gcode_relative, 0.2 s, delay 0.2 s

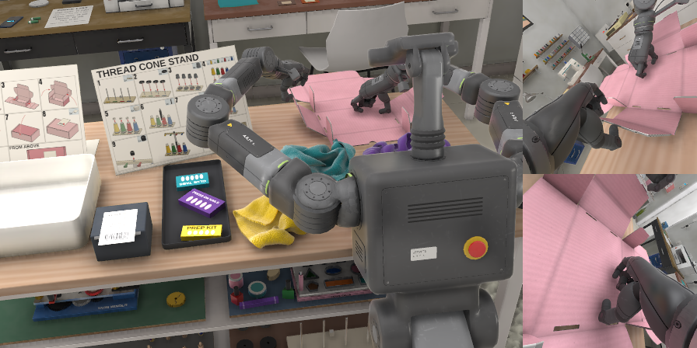R 741 -68 0, 18 -4 -98, 30 95 1, 29, tips 16 16 107, 16 78 107, 6 44 74, -10 40 66, -21 39 59. L 712 169 110, 25 -17 -95, -66 69 -29, 30, tips 17 -16 107, 16 -78 108, 6 -44 74, -10 -40 66, -22 -39 60. Base. Camera -812 390 856, 83 -5 -56, -10 -99 -5

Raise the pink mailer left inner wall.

T1 G91 G1 X0.0 Y0.0 Z0.0 A0.0 B0.0 C0.0 S31.4
T2 G91 G1 X0.5 Y-14.1 Z6.6 A-1.8 B0.2 C-0.1 S29.6
